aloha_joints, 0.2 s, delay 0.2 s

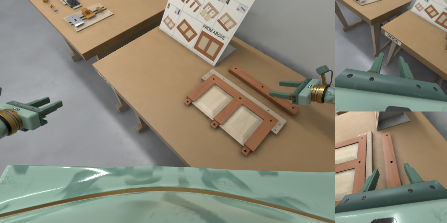R joints 75 58 -133 55 -139 -50 66, 508 -459 920, 58 54 -61, 68 -73 0, 69. L joints 76 98 -122 125 -32 -21 -65, 366 400 1008, 79 -21 -58, -26 -96 0, 40. Torso joints 451. Base. Camera 97 1 1469, 47 1 -88, 2 -100 0
[1.330, 1.705, -2.123, 2.173, -0.552, -0.362, -1.134, 0.37, 1.316, 1.015, -2.314, 0.957, -2.433, -0.876, 1.154, 0.63, 0.451, 0.000, 0.000, 0.000]

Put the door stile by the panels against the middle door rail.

[1.330, 1.707, -2.124, 2.175, -0.552, -0.362, -1.134, 0.37, 1.162, 0.873, -2.251, 0.757, -2.348, -0.929, 1.155, 0.63, 0.451, 0.000, 0.000, 0.000]
